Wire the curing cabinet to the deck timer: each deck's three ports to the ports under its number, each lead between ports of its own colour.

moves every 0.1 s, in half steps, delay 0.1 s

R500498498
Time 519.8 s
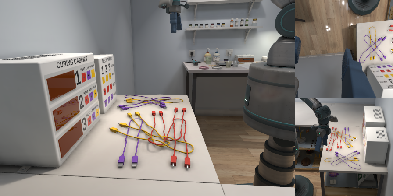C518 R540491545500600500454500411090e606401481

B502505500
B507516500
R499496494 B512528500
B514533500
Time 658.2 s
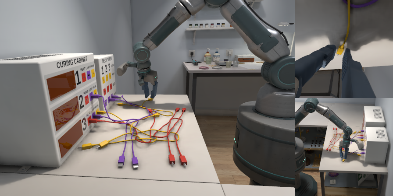C518 R498574490512592536416490553021e567460449

R504508503500506500500
R509510506
R511514506
R511514508
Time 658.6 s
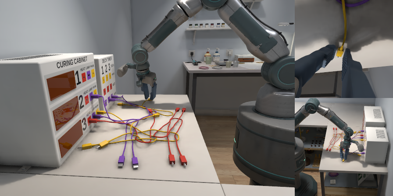C518 R499577490513592536417490556021e566461450

R509512508
hold
R502500500
R502498500502500500479
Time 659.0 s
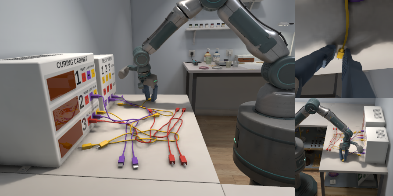C518 R500579491513592536417490555021e566461451

hold
hold
hold
hold
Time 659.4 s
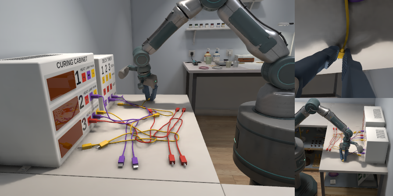C518 R500579492513592537417489555013e566461450

R502492498
R502484498
R502470500
R502464500
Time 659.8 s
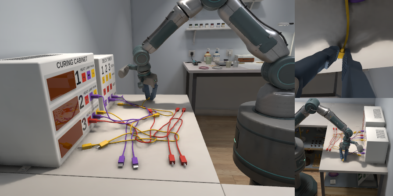C518 R500576491513592537417489555013e567460450

R502474500
R502490500
hold
hold
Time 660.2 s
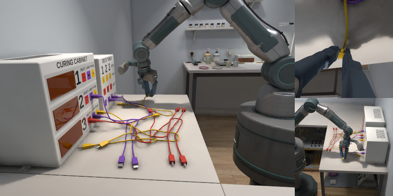C518 R500573491513592537417489555013e568459450

R502478498500498500500
R501458494500494502500
R500444478500482502500
R499444463502468500500
